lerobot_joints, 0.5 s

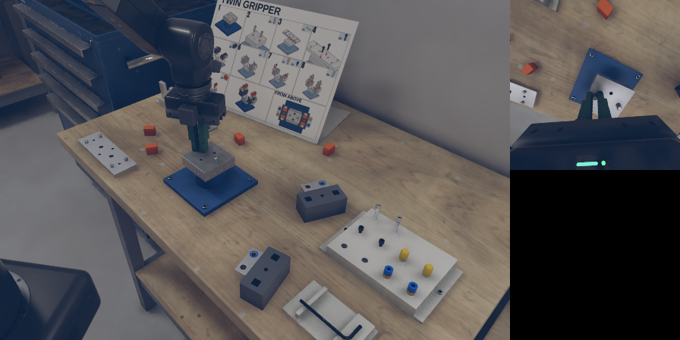R joints 17 46 91 0 43 -9, 505 -204 889, 0 0 -100, -13 -99 0, 9. Torso joints 494. Base. Camera -166 -437 1386, 77 13 -63, 16 -99 -1
{"j1.pos": 17.0, "j2.pos": 45.8, "j3.pos": 90.8, "j4.pos": 0.2, "j5.pos": 43.4, "j6.pos": -9.5, "grip.pos": 8, "t1.pos": 493.7, "forward.pos": 0.0, "left.pos": 0.0, "turn_left.pos": 0.0}

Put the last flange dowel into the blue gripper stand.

{"j1.pos": 16.8, "j2.pos": 46.0, "j3.pos": 90.9, "j4.pos": -0.3, "j5.pos": 42.9, "j6.pos": -8.9, "grip.pos": 23, "t1.pos": 493.6, "forward.pos": 0.1, "left.pos": 0.0, "turn_left.pos": 0.0}
